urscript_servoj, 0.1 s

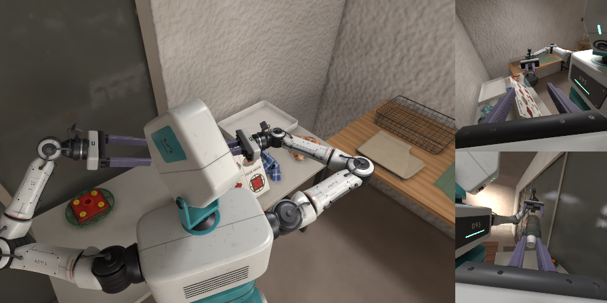R joints 112 80 -110 121 4 50 90, 361 -107 406, 0 100 0, 100 0 0, 25. L joints 81 64 -42 112 -38 70 -32, 361 106 478, 0 -94 -35, -100 0 -1, 85. Torso joints 401. Base. Camera -359 70 1120, 69 -23 -69, -32 -95 0
servoj([1.9554, 1.3962, -1.9161, 2.1088, 0.0779, 0.8709, 1.5640]) # right
rq_move(205) # right
servoj([1.4143, 1.1143, -0.7261, 1.9467, -0.6568, 1.2156, -0.5636]) # left
rq_move(85) # left
set_torso([0.401])
set_base([0.000, 0.000, 0.0000])

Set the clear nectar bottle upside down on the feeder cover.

servoj([1.9544, 1.3963, -1.9162, 2.1087, 0.0800, 0.8711, 1.5617]) # right
rq_move(255) # right
servoj([1.4155, 1.0745, -0.7528, 1.9857, -0.7066, 1.1558, -0.5284]) # left
set_base([0.000, 0.000, -0.0001])
